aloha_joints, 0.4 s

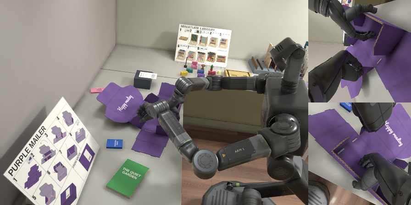R joints 80 13 -65 86 54 -94 50, 540 2 808, -31 -4 -95, 93 20 -31, 58, tips 15 11 124, 21 84 125, 4 84 125, -12 84 121, -28 86 110. L joints 76 32 -56 81 77 -56 -64, 670 107 849, 60 1 -80, -1 100 0, 0, tips 14 -39 124, 19 -51 125, 4 -51 125, -13 -51 122, -28 -49 109. Torso joints 178. Base. Camera 367 1104 1658, 20 -81 -56, -95 -30 9
[1.327, 0.557, -0.986, 1.407, 1.340, -0.985, -1.125, 0.00, 0.014, -0.039, 0.124, 0.019, -0.051, 0.125, 0.004, -0.051, 0.125, -0.013, -0.051, 0.122, -0.028, -0.049, 0.109, 1.391, 0.234, -1.142, 1.497, 0.942, -1.645, 0.881, 0.61, 0.015, 0.011, 0.124, 0.021, 0.084, 0.125, 0.004, 0.084, 0.125, -0.012, 0.084, 0.121, -0.028, 0.086, 0.110, 0.178, 0.000, 0.000, 0.000]

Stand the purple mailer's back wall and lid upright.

[1.222, 0.664, -0.990, 1.653, 1.173, -0.866, -1.013, 0.01, 0.018, -0.065, 0.113, 0.020, -0.039, 0.119, 0.005, -0.043, 0.121, -0.012, -0.047, 0.120, -0.028, -0.050, 0.109, 1.384, 0.229, -1.147, 1.478, 0.950, -1.646, 0.873, 0.71, 0.016, 0.011, 0.124, 0.021, 0.097, 0.124, 0.004, 0.089, 0.127, -0.012, 0.085, 0.121, -0.027, 0.086, 0.109, 0.177, 0.000, 0.000, 0.000]
